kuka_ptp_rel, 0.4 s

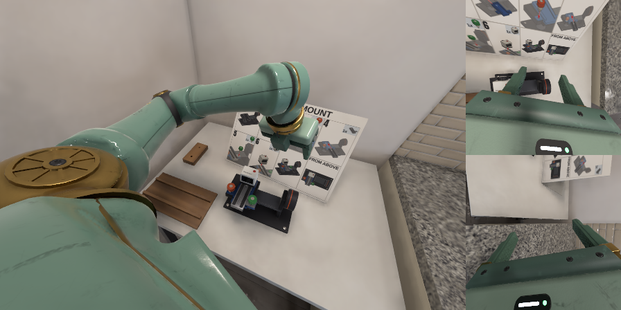R joints 49 71 -38 122 -106 65 -111, 470 -230 228, 42 61 -67, 53 43 73, 110. L joints 76 49 -57 131 108 -125 -57, 457 192 242, 47 -6 -88, 12 -98 13, 65. Torso joints 352. Base. Head 46 44. Camera 118 59 542, 50 52 -70, 72 -69 0

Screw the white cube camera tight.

R: PTP_REL {A1 0.00, A2 -0.02, A3 -0.01, A4 -0.06, A5 0.03, A6 0.00, A7 -0.06}
L: PTP_REL {A1 -0.02, A2 -0.41, A3 0.16, A4 -0.05, A5 -0.76, A6 0.07, A7 -0.31}
